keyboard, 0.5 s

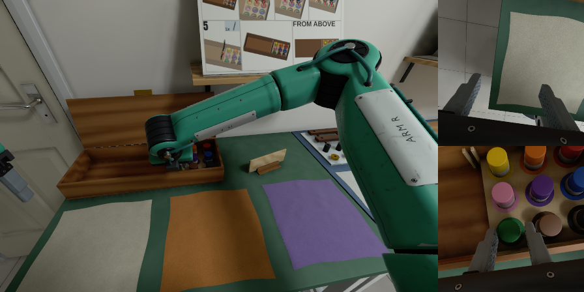R -136 389 428, -7 86 50, 99 0 15, 36. L -424 283 217, 1 100 0, 99 -1 15, 76. Base. Head -12 36. Camera 462, 0 59 81, 100 0 0

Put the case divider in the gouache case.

R> d74 r34 s10 k2 e14 z8
